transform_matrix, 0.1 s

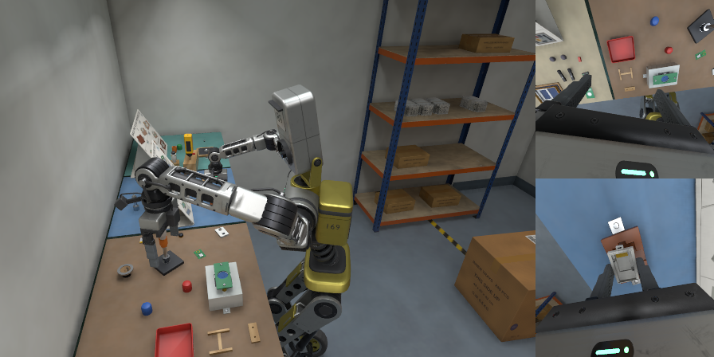R 495 -394 50, 0 0 -100, 96 28 0, 40. L 363 416 398, 0 0 -100, 0 -100 0, 110. Base. Camera -5 1056 991, 14 -86 -49, -98 -17 2
right matrix: -0.282 0.959 -0.001 0.495 0.959 0.282 0.001 -0.394 0.001 -0.001 -1.000 0.050; gripper: 0.040
left matrix: 1.000 0.001 0.001 0.363 0.001 -1.000 0.000 0.416 0.001 0.000 -1.000 0.398; gripper: 0.110
base: 0.000 0.000 0.000

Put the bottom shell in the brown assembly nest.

right matrix: -0.349 0.937 -0.001 0.496 0.937 0.349 0.001 -0.398 0.001 -0.001 -1.000 0.046; gripper: 0.034
